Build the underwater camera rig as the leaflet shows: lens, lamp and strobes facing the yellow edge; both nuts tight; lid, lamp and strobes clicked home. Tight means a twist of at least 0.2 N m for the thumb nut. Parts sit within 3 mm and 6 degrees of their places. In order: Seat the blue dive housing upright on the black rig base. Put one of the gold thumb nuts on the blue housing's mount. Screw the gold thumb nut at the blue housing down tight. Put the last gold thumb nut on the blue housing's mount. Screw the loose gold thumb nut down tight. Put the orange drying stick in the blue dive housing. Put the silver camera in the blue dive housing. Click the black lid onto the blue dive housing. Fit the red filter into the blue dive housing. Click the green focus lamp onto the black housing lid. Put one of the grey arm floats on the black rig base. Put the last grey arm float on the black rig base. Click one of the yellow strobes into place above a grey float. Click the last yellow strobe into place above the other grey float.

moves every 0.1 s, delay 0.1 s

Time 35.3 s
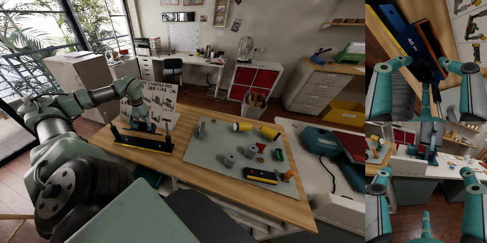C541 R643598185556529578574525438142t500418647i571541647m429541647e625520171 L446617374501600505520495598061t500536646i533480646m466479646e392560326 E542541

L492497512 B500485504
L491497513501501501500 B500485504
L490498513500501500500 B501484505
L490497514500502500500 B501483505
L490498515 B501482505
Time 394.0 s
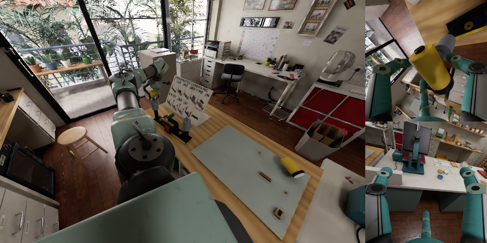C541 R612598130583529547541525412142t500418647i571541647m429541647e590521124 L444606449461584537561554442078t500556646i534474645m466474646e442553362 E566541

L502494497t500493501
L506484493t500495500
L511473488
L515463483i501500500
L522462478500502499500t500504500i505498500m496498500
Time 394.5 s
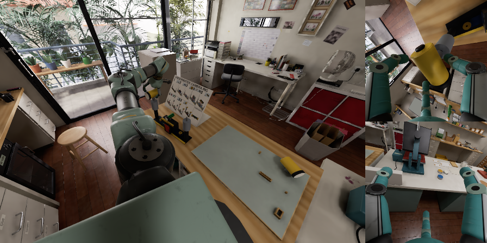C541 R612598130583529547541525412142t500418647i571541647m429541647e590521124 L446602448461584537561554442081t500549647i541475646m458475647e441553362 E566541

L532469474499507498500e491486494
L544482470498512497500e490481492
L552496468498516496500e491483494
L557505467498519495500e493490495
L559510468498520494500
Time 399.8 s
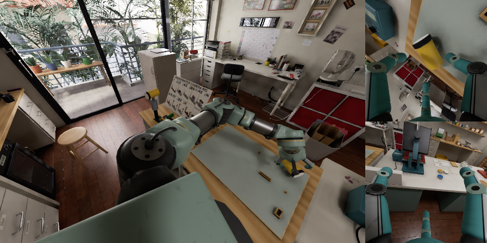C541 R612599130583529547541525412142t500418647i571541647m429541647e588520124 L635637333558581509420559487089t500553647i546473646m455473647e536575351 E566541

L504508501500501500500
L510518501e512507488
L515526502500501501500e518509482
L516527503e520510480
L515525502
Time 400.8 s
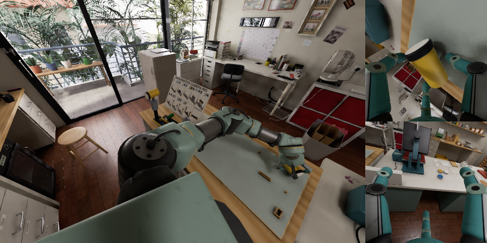C541 R611599130583529547541526412142t500418647i571541647m429541647e588520124 L643650334558581509420558487090t500553647i546473646m455473647e543580343 E566541

hold
Lt500492500i492504500m507505500
Lt500488500i489506500m510506500
L498499500t500488500i494504500m510506500
Lt500488500i503499500m510506500
Lt500495500m510507500
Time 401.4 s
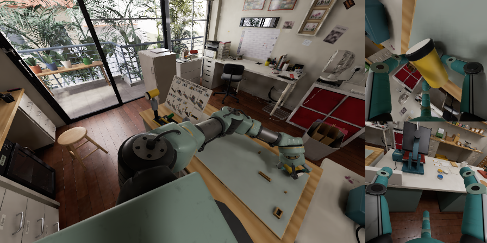C541 R612599130583529547541526412142t500418647i571541647m429541647e588520124 L643650334558581509420559487074t500543647i540476647m461477647e543580343 E566541

Lt500501500m510507500
Lm510509499
Lm511509499
Lt500489498i489507499m508507497
Lt500480495i478514496m516512493
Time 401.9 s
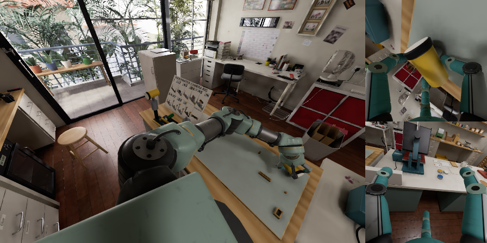C541 R612599130583529547541525412142t500418647i571541647m429541647e588520124 L643650334558581509420559487072t500543647i544474647m469479648e543580343 E566541

Lt500473492i470519492m524517488
Li476518493
Lt500471490i485515494m522522488
Lt500472491i490515496m517522490
L499493499t500473491i490516495m516523490
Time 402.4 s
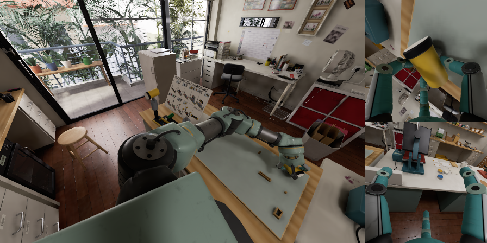C541 R612599130583529547541525412142t500418647i571541647m429541647e588520124 L643650334558581509420558487055t500540647i528479645m477479645e543580343 E566541

L499483499i491516495m515524490
L497470500499498500500i491516495m514525490
L494458502496496499500
L488459505493491499500m512525491
L482468508488486499500
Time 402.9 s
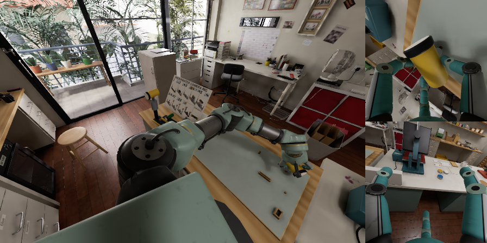C541 R611599130583529547541526412142t500418647i571541647m429541647e588520124 L643643333558581509420558486055t500541647i529481645m477480645e542576345 E566541

L479479509486483499500t500471491i492515496m511526491
L477486510484481499500
L477488511484480499500i494515497m510526491
L477488510483480499500
L477487510483480499500
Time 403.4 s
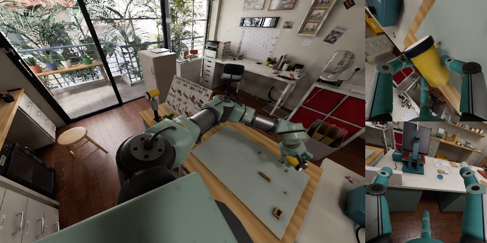C541 R612599130583529547541526412142t500418647i571541647m429541647e588520124 L636634337557582507427554458055t500542647i529482645m476482645e535573352 E566541

L477487510483480500500i496515496m510526491
L476487510484480500500
L476488510484480500500
L476489509484480500500t500469490i497515497m510524492
L477488510484480500500
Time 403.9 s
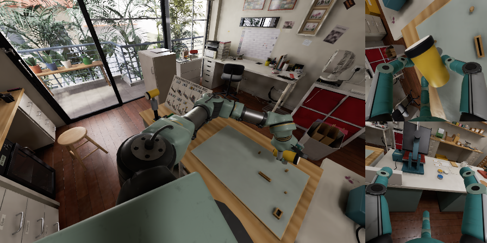C541 R612599130583529547541526412142t500418647i571541647m429541647e588520124 L627630341556583504444541428055t500543647i528482645m476482645e526573358 E566541

L477488510484480500500i498516497
L477487510484480500500
L477488509484479501500i499517497
L477488510484479501500
L477488509484480501500
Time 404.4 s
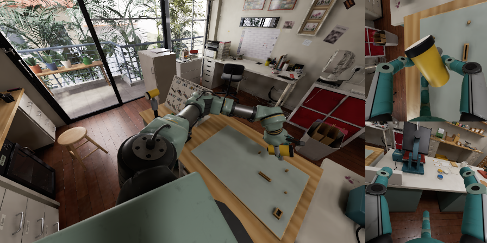C541 R612599130583529547541525412142t500418647i571541647m429541647e588520124 L618626344555583501468522408055t500543647i529483645m476482645e517573363 E566541

L477488510484480501500
L477488510484480501500
L477488510484479502500
L477488509485479502500
L477487510485479502500
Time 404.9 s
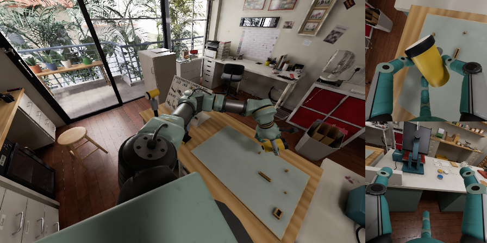C541 R612598130583529547541525412142t500418647i571541647m429541647e588520124 L609622348554584498496500400055t500543647i530483645m477482645e509573366 E566541

L477488509485480502500
L477488510484480502500
L477488509484480502500
L477488509485479502500
L477487509485479502500
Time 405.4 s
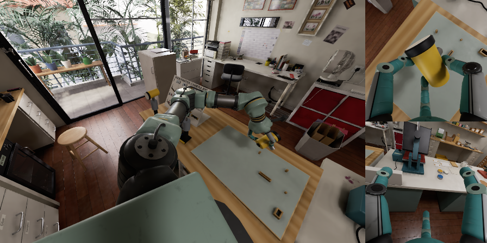C541 R612598130583529547541525412142t500418647i571541647m429541647e588520124 L600617352552585495525478406055t500543647i530483645m477482645e500572368 E566541

L477488509485479502500
L477488510485479503500
L476488509485480503500
L477487509485480503500
L477488509485480503500
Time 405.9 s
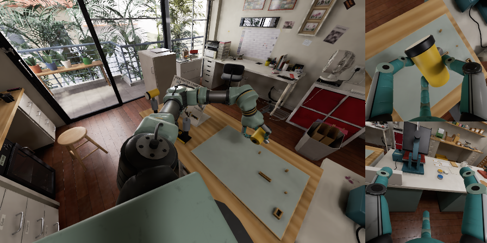C541 R612598130583529547541525412142t500418647i571541647m429541647e589520124 L591613356551586492552462424055t500543647i530483645m477482645e492570370 E566541

L477488509485479503500
L477488509485479504500
L477487510486479504500
L477487509486479504500t499468489i499516497m510523492
L477488509486479504500
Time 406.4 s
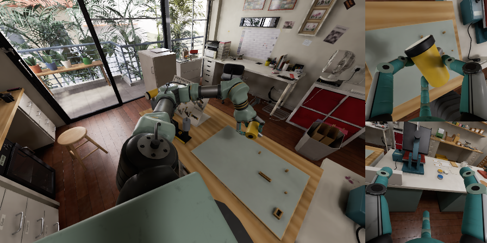C541 R612598130583529547541525412142t500418647i571541647m429541647e589520124 L583609359550586489573451452055t500543647i530483645m477482645e484568371 E566541

L477488509485479504500
L477488509485479504500
L477488510486479504500
L478488509486480505500
L478488509486480505500
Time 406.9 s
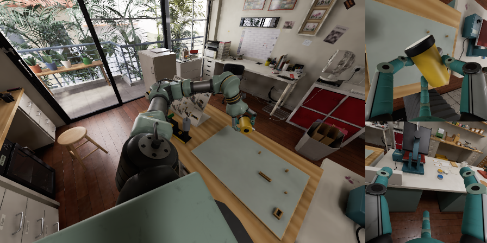C541 R612598130583529547541525412142t500418647i571541647m429541647e589520124 L574605363549586485585450486055t500543647i530483646m477482645e476565371 E566541

L478488509486480505500
L477488509486479505500
L477487509486479505500
L477488509486479506500
L477488509486479506500
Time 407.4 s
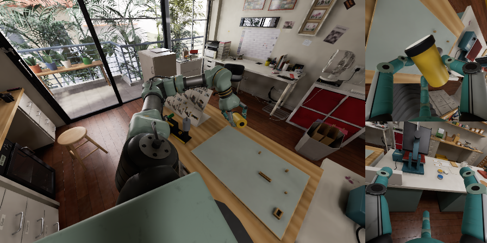C541 R612598130583529547541525412142t500418647i571541647m429541647e589520124 L565601367547586482588457522055t500543647i530483646m477482645e468562370 E566541

L477488509487479506500
L477488509487479506500
L477488508487479506500
L477488509487479506500
L477489508487479506500
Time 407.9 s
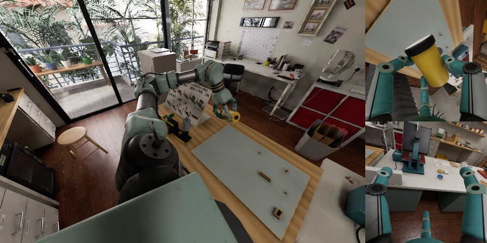C541 R612598130583529547541525412142t500418647i571541647m429541647e589520124 L556597371545587479579471554055t500543647i531483646m478482645e462559369 E566541

L477490509487479506500
L477492509486479507500
L476493509487479507500
L476495509487480507500
L476497509487480507500
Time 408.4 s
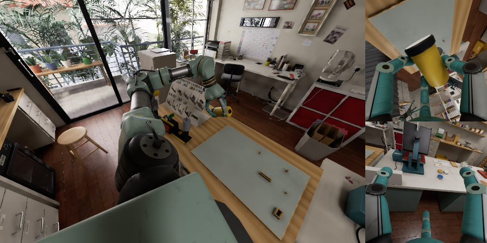C541 R612598130583529547541525412142t500418647i571541647m429541647e589520124 L547593374544586476561491579055t500543647i531484646m478482645e455555368 E566541

L476498509487480507500
L476499509487479508500
L476499509487479508500
L475500509487479508500
L475500509488479508500
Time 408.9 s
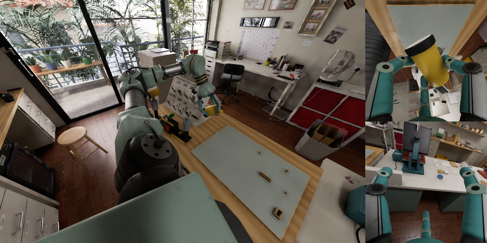C541 R612598130583529547541525412142t500418647i571541647m429541647e589520124 L538593378543586472535512593055t500543647i531484646m478482645e449552365 E566541

L475500509488479508500
L476500509488480508500
L476500509487479509500
L476500509487480509500m507523492
L475500509488479509500
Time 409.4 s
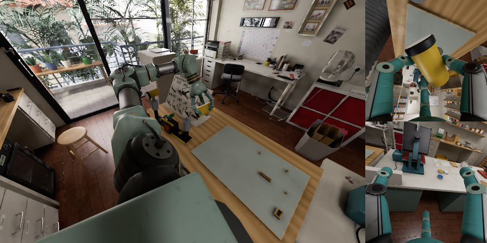C541 R612598130583529547541525412142t500418647i571541647m429541647e589521124 L528594383542585469505532595055t500543647i531484646m478482645e444549363 E566541

L475500509488480509500
L475499509488479509500
L475499509488479509500
L476499509488479510500
L476500509488480510500
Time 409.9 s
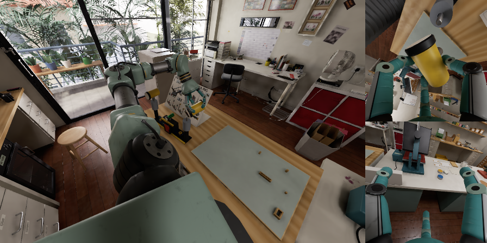C541 R612598130583529547541525412142t500418647i571541647m429541647e589520124 L518595387541585466473547584055t500543647i531484646m478482645e441546361 E566541

L480500507490484508500
L487499504494490505500
hold
L498498499
hold
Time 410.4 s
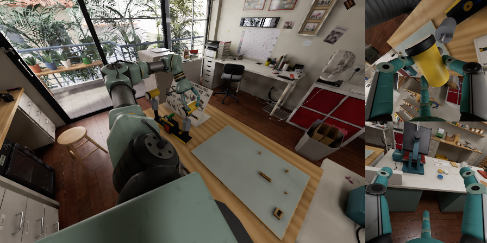C541 R612598130583529547541525412142t500418647i571541647m429541647e589521124 L512595389540584464452553570055t500544647i531484646m478482645e439545360 E566541

L499498499500500500500
hold
L498498499499499501500
L493498501497494503500
L487499503494490505500
L485499505493488506500
L486499504494489505500
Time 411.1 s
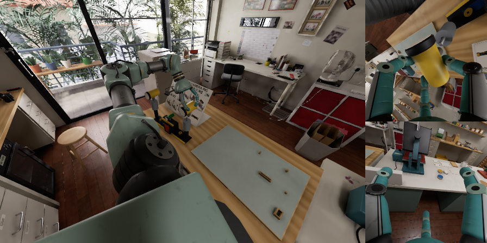C541 R612598130583529547541525412142t500418647i571541647m429541647e589520124 L509596390539584463445554564055t500544647i531484646m478482645e439544360 E566541

L491498502
hold
hold
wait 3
Li497514496m507523493
L499497497
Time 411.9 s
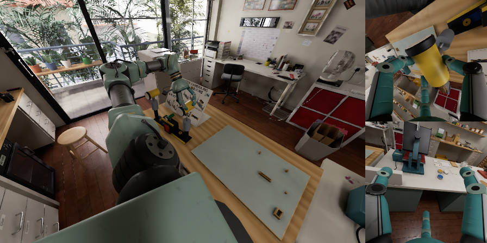C541 R612598130583529547541525412142t500418647i571541647m429541647e589521124 L507596391539584462439554557055t500544647i531484646m478482645e439544360 E566541

hold
hold
L500498498
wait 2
L499498499
L499499499498500501500
L501502499494500503500
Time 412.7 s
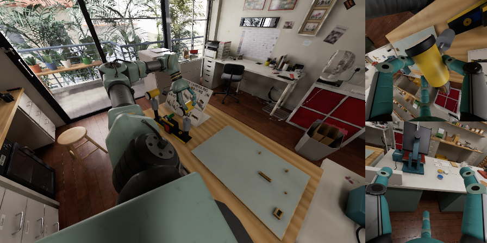C541 R612598130583529547541525412142t500418647i571541647m429541647e589521124 L507596391539584462439554558055t500543647i531484645m478482645e438544360 E566541

L502505499493500504500
L502507499494500504500
L501508500
L499508499498500501500
L499507498
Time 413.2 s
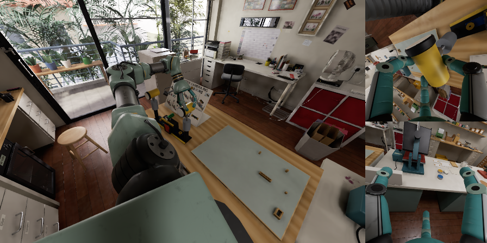C541 R612598130583529547541525412142t500418647i571541647m429541647e589521124 L507598391536583456436556554055t500543647i531484645m478482645e442546362 E566541

hold
hold
hold
hold
L499500499
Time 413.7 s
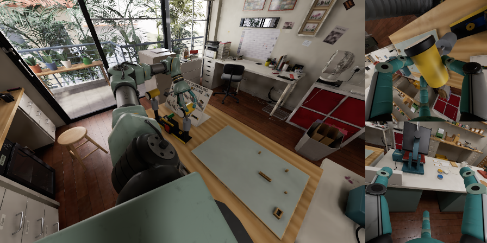C541 R612599130583529547541525412142t500418647i571541647m429541647e590521125 L508599392536583456437556553055t500542647i532483645m479480645e443547363 E566541

L499495499
L499490499
L499487499
hold
L499492498
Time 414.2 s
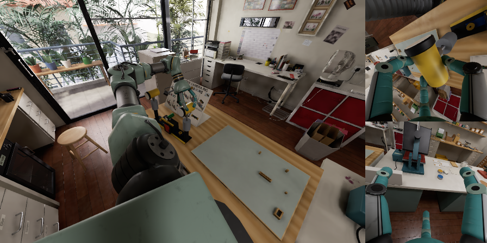C541 R612598130583529547541525412142t500418647i571541647m429541647e589520124 L508597391535582456436556553055t500542647i532483645m479481645e443547362 E566541

hold
L499497498
hold
hold
L499501498
L500504498499499499500
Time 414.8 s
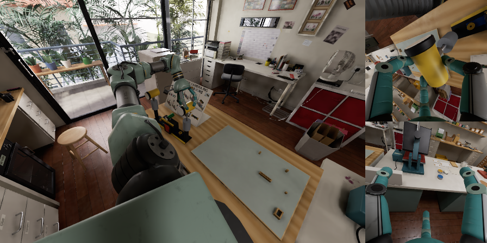C541 R612598130583529547541525412142t500418647i571541647m429541647e589520124 L508596391536582456436556553055t500542647i532483645m479481645e443546362 E566541

L500507498
L500507498
L499507498
L499506498
L499505499i495515497m505526493
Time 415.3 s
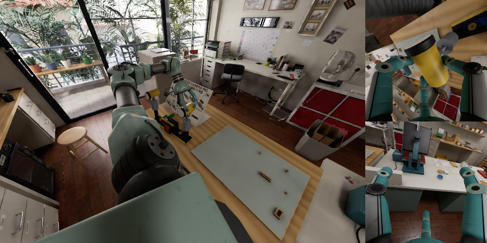C541 R612598130583529547541525412142t500418647i571541647m429541647e589520124 L508599391537581455437557552055t500542647i532483645m479480645e443547362 E566541

hold
L499504499500500501500
L499504500
hold
hold
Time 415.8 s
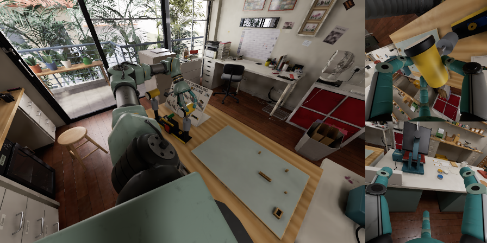C541 R612599130583529547541525412142t500418647i571541647m429541647e590521125 L508599391537582456436557552055t500542647i531483645m479480645e443547363 E566541

L499499499
L499494499
L499490499
L499487500
L498488499
hold
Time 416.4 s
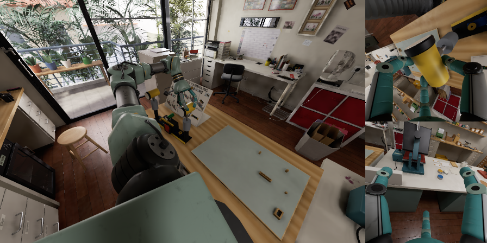C541 R612598130583529547541525412142t500418647i571541647m429541647e589520124 L508597391536582455436557552055t500543647i531483645m478481645e443546362 E566541

hold
hold
hold
hold
L499501500501501499500
L498505500502502499500
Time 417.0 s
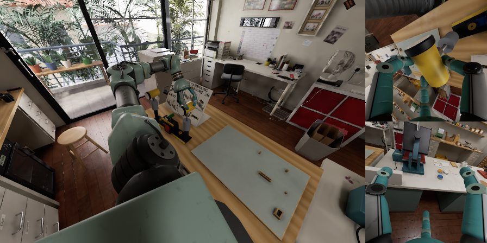C541 R612598130583529547541525412142t500418647i571541647m429541647e589520124 L508596391536582455436557552055t500543647i531483645m478481645e443546362 E566541

L497507500
L498508499
L498507499
L499507499
L499506499
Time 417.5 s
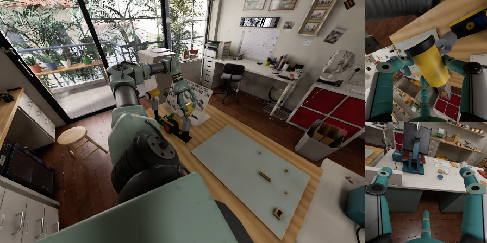C541 R612598130583529547541525412142t500418647i571541647m429541647e589521124 L507599391536582456438557554055t500542647i531483645m478481645e442546362 E566541

hold
L499505499500500500500
hold
hold
hold
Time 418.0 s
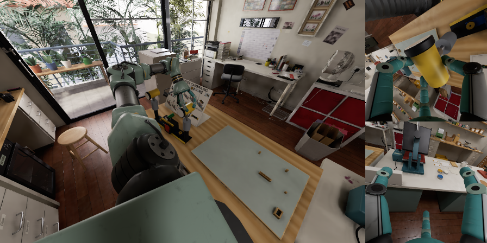C541 R612599130583529547541525412142t500418647i571541647m429541647e590521125 L507599392537582457438557554055t500542646i531483645m478481645e442546362 E566541

L500500499e501504501
L500495499e501504501
L500491499e501504501
L499487499
hold
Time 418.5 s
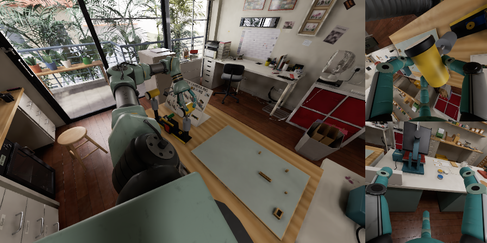C541 R612598130583529547541525412142t500418647i571541647m429541647e589520124 L507598391537582456438557554055t500542647i531483645m478481645e442547362 E566541

L498491498
hold
hold
hold
hold
L501501498499501499500
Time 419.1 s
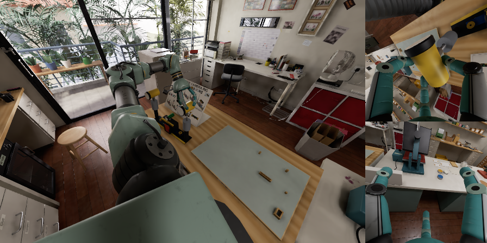C541 R612598130583529547541525412142t500418647i571541647m429541647e589520124 L507596391537582456438557554055t500543647i531483645m478481645e442547362 E566541

L502504496499501498500
L503507495499501498500
L501508496
L500507498
L499507499
